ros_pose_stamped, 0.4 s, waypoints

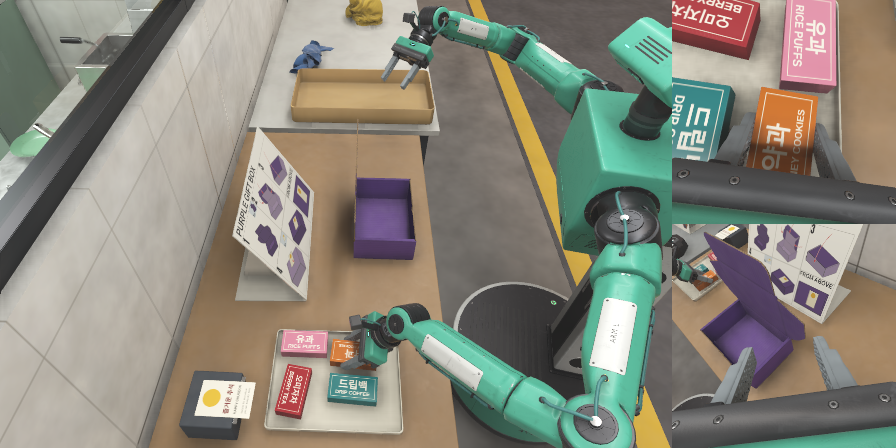R 627 -237 1126, 38 72 -58, 88 -47 -1, 60. L 592 465 806, 60 8 -80, 13 -99 0, 57. Base. Camera 479 960 1801, 18 -66 -73, -97 -25 -1
right_pose: {position: {x: 0.6270, y: -0.2374, z: 1.1260}, orientation: {x: -0.763, y: -0.456, z: -0.391, w: 0.239}}
right_gripper: {position: 0.0600}
left_pose: {position: {x: 0.5920, y: 0.4653, z: 0.8058}, orientation: {x: -0.946, y: -0.062, z: -0.317, w: 0.021}}
left_gripper: {position: 0.0573}
base: {forward: 0.0000, left: 0.0000, turn_left: 0.000}

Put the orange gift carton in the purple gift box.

right_pose: {position: {x: 0.6271, y: -0.2373, z: 1.1260}, orientation: {x: -0.763, y: -0.456, z: -0.391, w: 0.239}}
left_pose: {position: {x: 0.5909, y: 0.4560, z: 0.8482}, orientation: {x: -0.946, y: -0.062, z: -0.317, w: 0.021}}
left_gripper: {position: 0.0473}
base: {forward: 0.0000, left: 0.0000, turn_left: 0.001}
